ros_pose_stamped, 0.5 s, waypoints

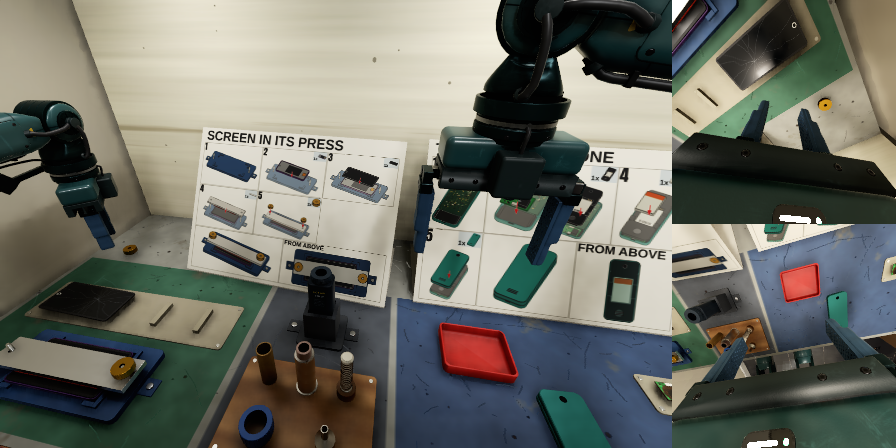R 407 -88 226, 0 0 -100, 0 -100 0, 110. L 503 526 104, 1 0 -100, 75 66 1, 42. Base. Camera 118 16 415, 84 15 -52, 18 -98 0
right_pose: {position: {x: 0.4074, y: -0.0883, z: 0.2264}, orientation: {x: 1.000, y: 0.000, z: 0.000, w: 0.000}}
right_gripper: {position: 0.1100}
left_pose: {position: {x: 0.5033, y: 0.5262, z: 0.1044}, orientation: {x: 0.413, y: 0.911, z: 0.001, w: 0.005}}
left_gripper: {position: 0.0417}
base: {forward: 0.0000, left: 0.0000, turn_left: 0.000}

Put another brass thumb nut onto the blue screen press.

right_pose: {position: {x: 0.4070, y: -0.0886, z: 0.2266}, orientation: {x: 1.000, y: 0.000, z: 0.000, w: 0.000}}
left_pose: {position: {x: 0.5030, y: 0.5259, z: 0.1049}, orientation: {x: 0.413, y: 0.911, z: 0.001, w: 0.005}}
base: {forward: 0.0352, left: 0.0454, turn_left: 0.000}
